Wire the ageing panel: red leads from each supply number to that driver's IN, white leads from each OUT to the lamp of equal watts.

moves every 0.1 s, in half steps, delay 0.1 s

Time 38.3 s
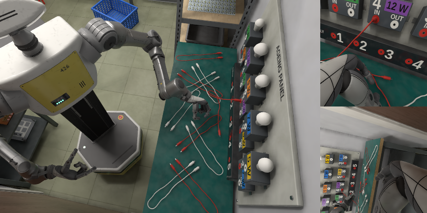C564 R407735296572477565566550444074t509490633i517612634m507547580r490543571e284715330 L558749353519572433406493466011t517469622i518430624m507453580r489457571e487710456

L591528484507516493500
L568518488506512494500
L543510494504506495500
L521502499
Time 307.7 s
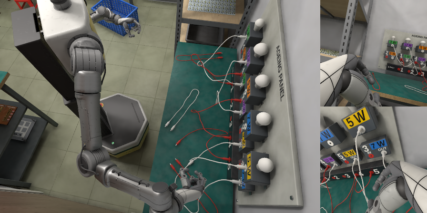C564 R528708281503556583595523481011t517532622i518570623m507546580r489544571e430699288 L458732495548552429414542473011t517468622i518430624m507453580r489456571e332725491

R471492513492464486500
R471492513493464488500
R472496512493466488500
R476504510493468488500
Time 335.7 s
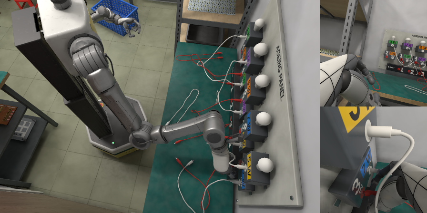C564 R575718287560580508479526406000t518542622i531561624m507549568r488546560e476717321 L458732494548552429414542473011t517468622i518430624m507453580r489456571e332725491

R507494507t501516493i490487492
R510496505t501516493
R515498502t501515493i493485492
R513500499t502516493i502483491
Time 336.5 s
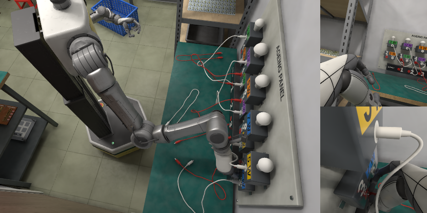C564 R578717286560580508479526406000t518540623i528560623m507549568r488546560e479715321 L458732495548552429414543473011t517468622i518430624m507453580r489456571e332725491

Rt502517492i494487493
Rt502517492
Rt502517493i503483491
Rt502517492
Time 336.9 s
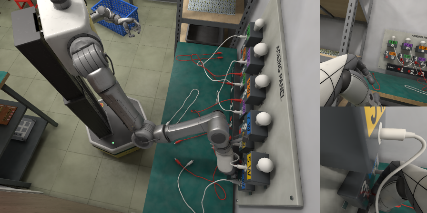C564 R579717287560579508479526406000t518541623i519562624m507549568r488546560e479715321 L458732495548552429414542473011t517468622i518430624m507453580r489456571e332725490

Rt502517493
R501502502t502515494i503486493
R499502503t501513495i502487494
R495500503t501512495i502488494
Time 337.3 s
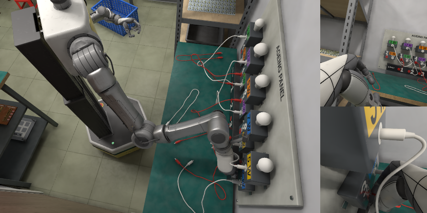C564 R579717287560579509479526406000t518541623i519562624m507549568r488546560e479715321 L458732495548552429414542473011t517468622i518430624m507453580r489456571e332725491

R489498502t501511495i502489494
R482500502t501511496i502489495
R474500504t501511496
R463500504t501510496
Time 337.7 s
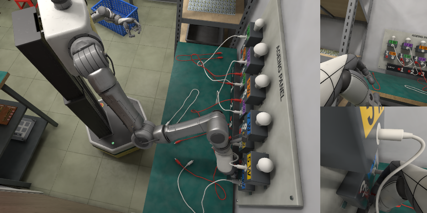C564 R578717287560579509480526406000t518540623i519562624m507549568r488546560e478716321 L458732495548552429414542473011t517468622i518430624m507453580r489456571e332725490

R454500502t501511495i502490495e467514492
R452500499t501511495
R452500499t501511495
R461500501t501511496
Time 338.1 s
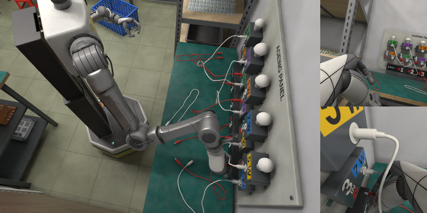C564 R568717287560579509479526406000t518541623i519562624m507549568r488546560e469720320 L458732495548552429414542473011t517468622i518430624m507453580r489456571e332725491

R472500501t501510496
R484498501t501510496
R491498501
hold
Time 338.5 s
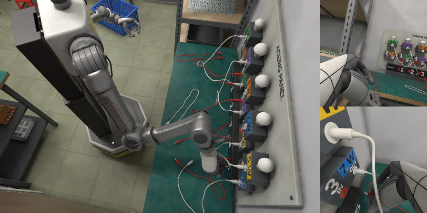C564 R563718287560579509479526406000t518540623i519562624m507549568r488546560e466721320 L458732495548552429414542473011t517468622i518430624m507453580r489456571e332725491

hold
hold
hold
R494512501497492499500
R489528502494486499500
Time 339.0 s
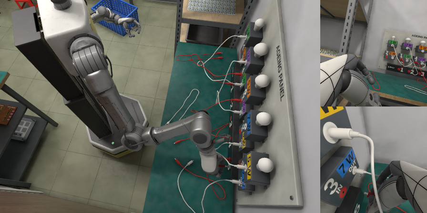C564 R563719287560580510482525405000t518540623i519562624m507549568r488546560e465722320 L458732495548552429414542473011t517468622i518430624m507453580r489456571e332725491

R484546501491478496500e439516488
R479560501488472496500
R478566502487470494500
R482566504487468494500
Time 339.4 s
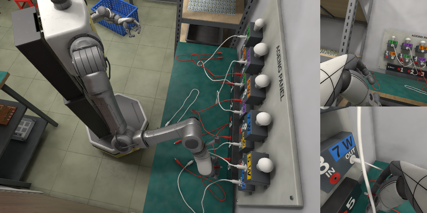C564 R560731287559579514501517402000t518540623i519562624m507549568r488546560e450725318 L458732495548552429414542473011t517468622i518430624m507453580r489456571e332725491

R489568505487468494500
R493570504487468494500e440502490
R496570505488468496500
R498568504488470496500
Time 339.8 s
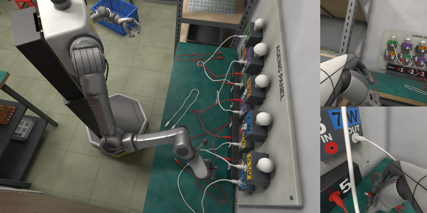C564 R558745288558579520522508403000t518540623i519562624m507549568r488546560e440726317 L458732495548552429414542473011t517468622i518430624m507453580r489456571e332725491

R499564506490472495500
R499558506491476494500
R498548504495486496500
R498536501t501508497i501492497
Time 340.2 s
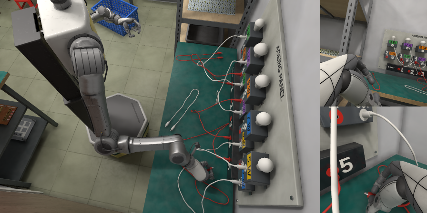C564 R558760289556579525541500409000t518540623i519562624m507549568r488546560e433727317 L458732495548552429414542473011t517468622i518430624m507453580r489456571e332725491

R498526501t500503499i500497499e499504506
R498518501t500499500i500501500
R498508501
Rt500499500i500502500
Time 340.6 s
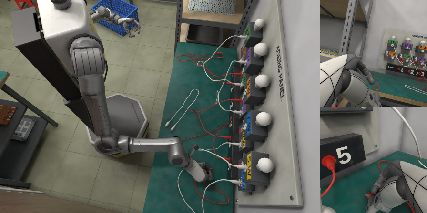C564 R558764289556579525541500409000t518540623i519562625m507549568r488546560e433727318 L458732495548552429414542473011t517468622i518430624m507453580r489456571e332725491

Rt500498500
Rt500497500i500503500
R494492499t499493499i499506499m500499504r500499503
R490486495t499493499i499507499m500499506r500499506
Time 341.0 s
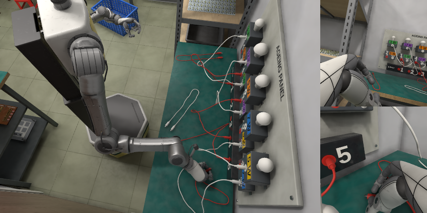C564 R558764290556579525541500409003t517537623i519565625m507549568r488546560e433728318 L458732495548552429414542473011t517468622i518430624m507453580r489456571e332725491

R481478493i499504499m500500506r500499507
R475472490m500500507r501499506
R476474491m500500506r501499505
R482482494m500499505r501499504
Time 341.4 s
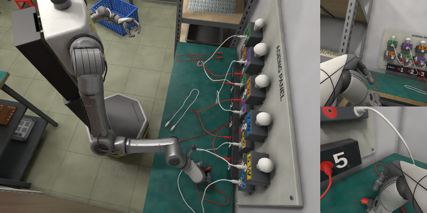C564 R554760288556579525541500409012t516531622i518570623m507548576r489545568e429726316 L458732495548552429414542473011t517468622i518430624m507453580r489456571e332725491

R491490496t500501500
Rm500500502
R498498501
hold
R499498503
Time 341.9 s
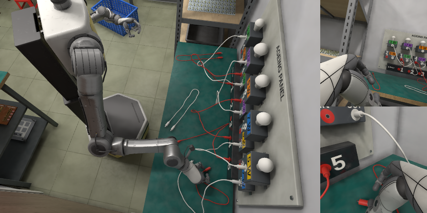C564 R553758287556579525541500409011t517532623i518570623m507547580r490544571e427725314 L458732495548552429414542473011t517468622i518430624m507453580r489456571e332725491

R504502507501498497500
R511510510501496494500
R516518514502494492500
R517522516504494491500
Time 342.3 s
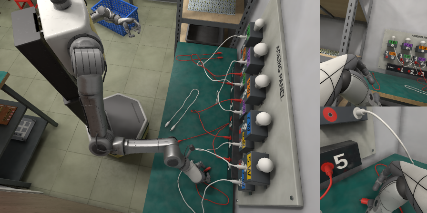C564 R555760289558577528543500410011t517532623i518570623m507547580r490544571e428726316 L458732495548552429414542473011t517468622i518430624m507453580r489456571e332725491

R509524511503496493500
R500524504
R498518501
R498510501
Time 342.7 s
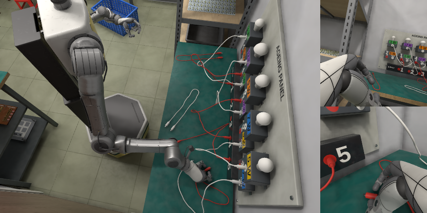C564 R557766290560574530545500411011t517532623i518570623m507547580r490544571e429728319 L458732495548552429414542473011t517468622i518430624m507453580r489456571e332725491

hold
hold
Rt500502500i500499500
Rt501505500i500495500
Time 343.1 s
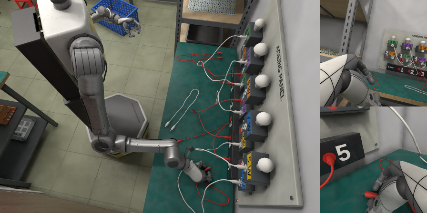C564 R557766290560574530545500411010t517533622i518570623m507547580r490544571e429728319 L458732495548552429414542473011t517468622i518430624m507453580r489456571e332725491

hold
Rt501505500i500495500
Rt501505500i501495500
R500500500i501495500
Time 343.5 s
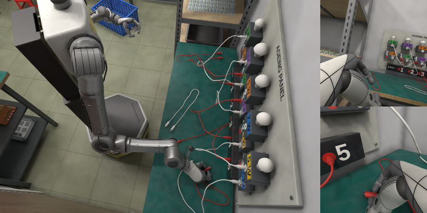C564 R557766290560574530545500411003t518537622i518565624m507547580r490544571e429728319 L458732495548552429414542473011t517468622i518430624m507453580r489456571e332725491

Rt500501500i500499500
Rt501506498i501494497m500500499r500500499
Rt501511496i502490495m500500496r500500497
Rt501514495i502487493
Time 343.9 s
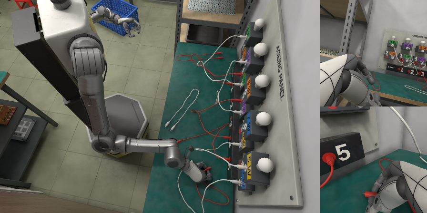C564 R557766290560575530545500411000t518539622i519563624m507547580r490544570e429728319 L458732495548552429414542473011t517468622i518430624m507453580r489456571e332725491

Rt501513495m500500496r500500497
Rt501513495i502488494m500500497r500500497
Rt501513495m500500497r500500497
Rt501513496m500500497r500500497
Rt501511496i502490495m500500497r500501497
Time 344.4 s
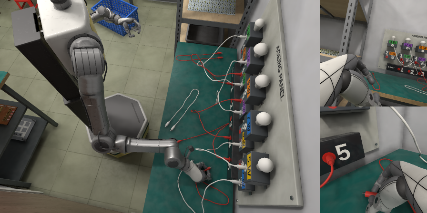C564 R557766290560575530545500411000t518540622i519562623m507547574r490544566e429728319 L458732495548552429414542473011t517468622i518430624m507453580r489456571e332725491

Rt501510497i502490496m500500497r500501497
R498494501t501511496i502489495m500500497r500501497
R497484499t501507498i501493497m500500497
R495464496502502499500t500505498i500494497m500501497r499501498e491488482
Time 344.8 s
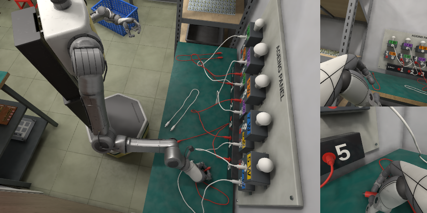C564 R557766290560575530545500411000t518540622i520563624m507548571r490545562e429728319 L458732495548552429414542473011t517468622i518430624m507453580r489456571e332725491

R489444493503506501500
R475426487506512501500i500494498
R468412482506516501500t501508498i501493497r500501500
R467410481508520502500t501509497i502492496e488486481
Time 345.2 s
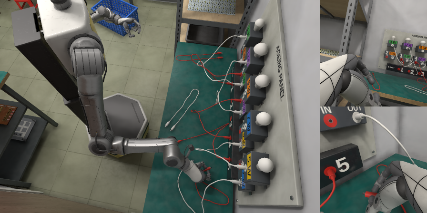C564 R554755288561574528540502408000t518539622i519563624m507548568r489546560e426726315 L458732495548552429414542473011t517468622i518430624m507453580r489456571e332725491

R473412484511526503500t501510496i502490495e502488485
R484418489511530503500t501511496i502489495e524496492
R493424493512532504500t501512495i502488494e541502498
R498428497512534504500t501513495e555502501
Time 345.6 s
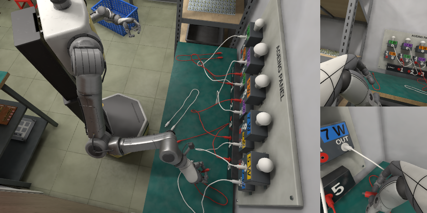C564 R548736284565573522522509403000t518540622i519563624m507548568r489547561e426724313 L458732495548552429414543473011t517468622i518430624m507453580r489456571e332725491

R502428496512536504500t501513495i502488494e567498501
R514432500512532504500t501513496e580494500
R532438506512528504500t501512496e594488500
R557452512509524504500t501512495e605484506
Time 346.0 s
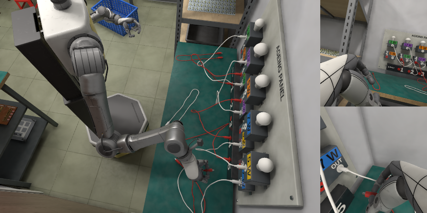C564 R550720283567573511495520402000t518540622i519562623m507548568r489547561e445723313 L458732495548552429414542473011t517468622i518430624m507453580r489456571e332725491

R573468516507518503500t501512495e606480512
R575488519504514502500t501512495e590484517
R568504522503512501500t501510496i502490495r500500499e572488521
R547506516503508501500t501512495i502488494
